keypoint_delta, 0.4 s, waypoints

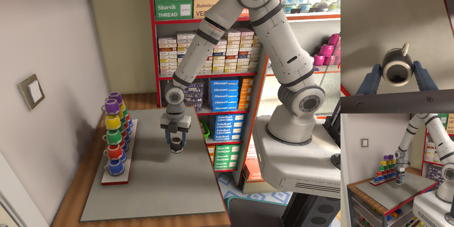R 5 529 633, 0 100 0, 95 0 -31, 55. Base. Camera 1441, -2 53 85, 100 4 0

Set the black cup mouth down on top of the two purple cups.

R453419522510500459490500543 B500500500
